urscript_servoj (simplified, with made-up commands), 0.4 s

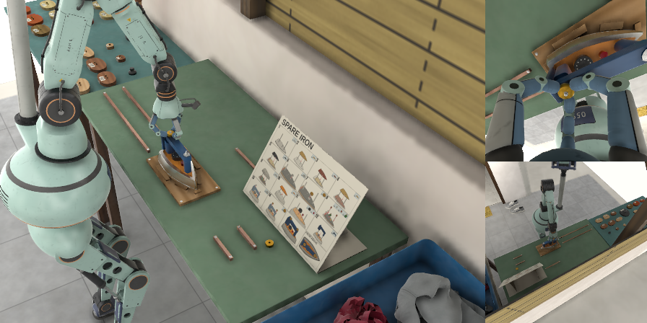R joints 14 7 140 5 25 130, 280 -73 126, 0 0 -100, -85 -52 0, 22, tips 0 -19 133, 19 4 132, -12 14 132. Torso joints 276. Base. Camera -293 -1497 1246, 40 67 -63, 86 -51 0
servoj([0.2439, 0.1254, 2.4410, 0.0788, 0.4444, 2.2772])
rq_move(216)
set_thumb([0.000, -0.019, 0.133])
set_index([0.019, 0.004, 0.132])
set_middle([-0.012, 0.014, 0.132])
set_torso([0.276])
set_base([0.000, 0.000, 0.0000])

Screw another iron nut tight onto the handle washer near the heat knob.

servoj([0.2436, 0.1244, 2.4387, 0.0750, 0.4488, 1.8066])
rq_move(204)
set_thumb([0.000, -0.022, 0.133])
set_index([0.021, 0.007, 0.132])
set_middle([-0.017, 0.014, 0.132])
set_base([0.000, 0.000, 0.0001])
